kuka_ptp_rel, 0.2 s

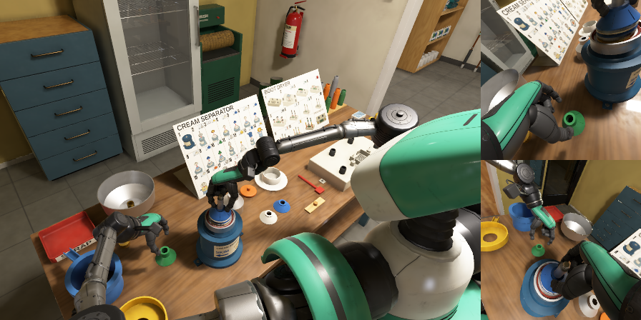R joints 112 5 -105 88 93 -38 41, 456 215 938, -21 17 -96, 64 76 -1, 15, tips 16 25 124, 15 67 125, 7 44 68, -10 41 60, -22 40 54. L joints 58 86 -69 93 123 -45 -39, 478 393 817, -13 -22 -97, -86 50 0, 37, tips 15 -11 125, 15 -82 125, 6 -43 74, -10 -40 66, -21 -39 59. Torso joints 220. Camera -80 401 1586, 70 -31 -64, -36 -93 6

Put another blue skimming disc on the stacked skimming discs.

R: PTP_REL {A1 0.11, A2 0.10, A3 0.04, A4 0.18, A5 -0.02, A6 -0.04, A7 0.10}
R: GRIP(11.7)
R: SET_thumb({thumb_x -1.1, thumb_y -1.0, thumb_z 0.5})
R: SET_index({index_x -0.3, index_y 1.2, index_z 0.6})
L: PTP_REL {A1 0.00, A2 0.07, A3 0.01, A4 0.09, A5 0.01, A6 0.02, A7 0.01}
L: GRIP(36.2)
